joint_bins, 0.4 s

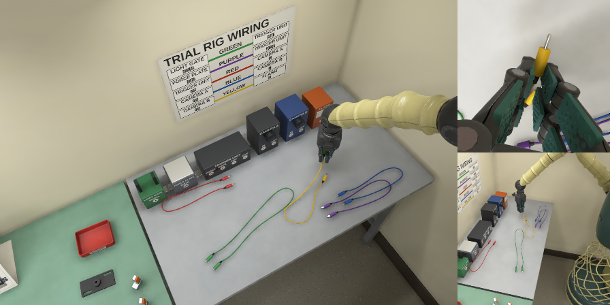R joints 133 -5 -4 92 11 -42 40, 811 -205 83, -2 1 -100, -73 -68 0, 11. Torso joints 580. Base. Camera 360 460 1264, 49 -26 -83, -57 -82 -7

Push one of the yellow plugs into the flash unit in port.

122 153 130 114 100 122 73 0 128 128 128 128
